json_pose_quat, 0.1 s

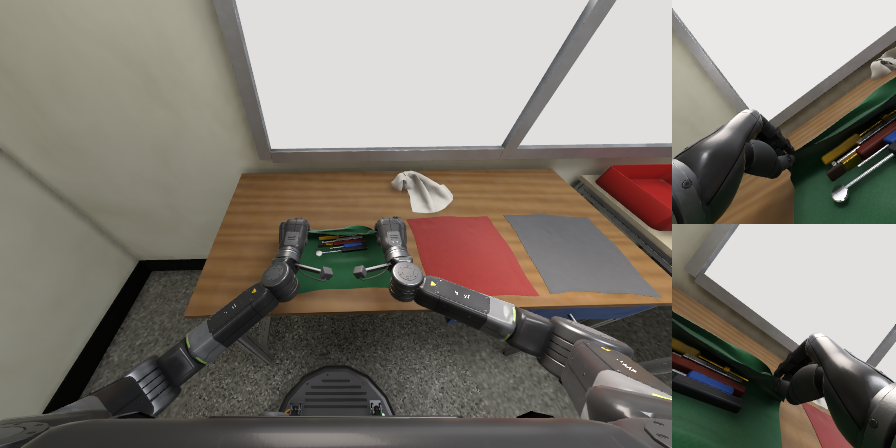R 519 -136 902, 70 3 -71, 71 3 70, 0, tips 17 36 124, 21 49 125, 4 47 125, -13 47 122, -28 77 109. L 519 95 901, 70 -5 -71, -71 5 -70, 0, tips 15 -35 125, 21 -49 125, 3 -50 125, -12 -47 122, -28 -49 109. Base. Head 0 49. Camera 72 0 1444, 66 0 -76, 0 -100 0
{"right": {"position": [0.519, -0.136, 0.902], "rotation": [0.261, 0.641, 0.668, 0.274], "gripper": 0.000, "thumb": [0.017, 0.036, 0.124], "index": [0.021, 0.049, 0.125], "middle": [0.004, 0.047, 0.125], "ring": [-0.013, 0.047, 0.122], "little": [-0.028, 0.077, 0.109]}, "left": {"position": [0.519, 0.095, 0.901], "rotation": [0.257, -0.632, 0.676, -0.278], "gripper": 0.000, "thumb": [0.015, -0.035, 0.125], "index": [0.021, -0.049, 0.125], "middle": [0.003, -0.050, 0.125], "ring": [-0.012, -0.047, 0.122], "little": [-0.028, -0.049, 0.109]}, "base": [0.000, 0.000, 0.000], "head": [-0.001, 0.849]}

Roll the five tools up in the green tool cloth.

{"right": {"position": [0.511, -0.136, 0.896], "rotation": [0.287, 0.630, 0.657, 0.299], "thumb": [0.018, 0.060, 0.113], "index": [0.019, 0.034, 0.118], "middle": [0.005, 0.041, 0.122], "little": [-0.028, 0.076, 0.109]}, "left": {"position": [0.511, 0.096, 0.895], "rotation": [0.282, -0.625, 0.662, -0.304], "thumb": [0.018, -0.064, 0.112], "index": [0.019, -0.034, 0.118], "middle": [0.004, -0.042, 0.121]}}
